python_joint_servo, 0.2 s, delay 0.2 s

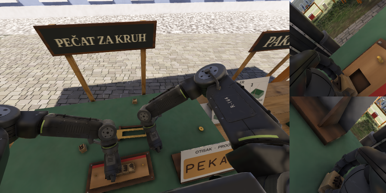R joints 91 20 -130 104 118 -69 -127, 318 -110 27, 0 0 -100, -97 -25 0, 26, tips 13 19 104, 20 58 105, 5 58 105, -8 34 56, -18 33 50. L joints 83 33 -119 121 111 -69 -103, 239 107 56, -6 1 -100, 100 1 -6, 23, tips 13 -21 104, 20 -57 105, 5 -57 105, -9 -35 47, -18 -35 43. Torso joints 804. Base. Camera 133 -15 614, 68 -13 -73, -19 -98 0
right.servo_j([1.587, 0.355, -2.270, 1.815, 2.052, -1.208, -2.219])
right.gripper.move(0.026)
right.move_thumb(0.013, 0.019, 0.104)
right.move_index(0.020, 0.058, 0.105)
right.move_middle(0.005, 0.058, 0.105)
right.move_ring(-0.008, 0.034, 0.056)
right.move_little(-0.018, 0.033, 0.050)
left.servo_j([1.451, 0.574, -2.078, 2.108, 1.930, -1.204, -1.792])
left.gripper.move(0.023)
left.move_thumb(0.013, -0.021, 0.104)
left.move_index(0.020, -0.057, 0.105)
left.move_middle(0.005, -0.057, 0.105)
left.move_ring(-0.009, -0.035, 0.047)
left.move_little(-0.018, -0.035, 0.043)
torso.move(0.804)
base.move(0.000, 0.000, 0.000)

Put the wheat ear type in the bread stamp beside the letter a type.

right.servo_j([1.594, 0.357, -2.267, 1.821, 2.054, -1.212, -2.218])
right.gripper.move(0.009)
right.move_thumb(0.014, 0.033, 0.101)
right.move_index(0.019, 0.052, 0.104)
right.move_middle(0.005, 0.051, 0.103)
right.move_ring(-0.008, 0.034, 0.054)
right.move_little(-0.018, 0.033, 0.048)
left.servo_j([1.480, 0.567, -2.115, 2.152, 1.871, -1.153, -1.753])
left.gripper.move(0.009)
left.move_thumb(0.013, -0.023, 0.104)
left.move_index(0.020, -0.056, 0.105)
left.move_middle(0.005, -0.056, 0.105)
torso.move(0.801)
